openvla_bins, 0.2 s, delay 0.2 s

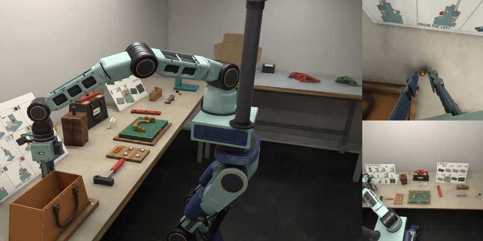R -449 228 1076, -3 94 35, -12 -35 93, 29. Base. Camera 638, 4 -94 -35

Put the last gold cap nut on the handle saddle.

128 128 128 128 128 128 0 128 128 128
